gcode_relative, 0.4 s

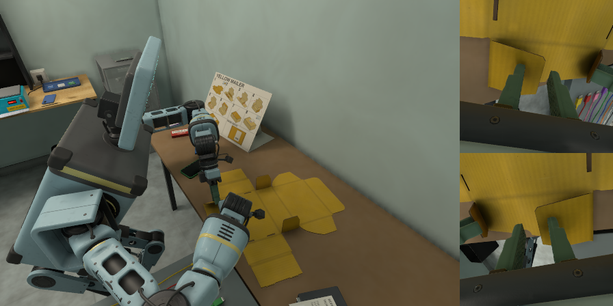R 460 -166 55, -7 46 -88, 14 -87 -47, 30. L 440 -38 54, 8 -47 -88, 14 -87 47, 30. Base. Camera 386 -755 783, 12 80 -59, 98 -17 -3

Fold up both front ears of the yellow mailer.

T1 G91 G1 X-2.2 Y10.9 Z-18.9 A0.0 B0.0 C0.0 S29.8
T2 G91 G1 X1.5 Y-9.9 Z-18.5
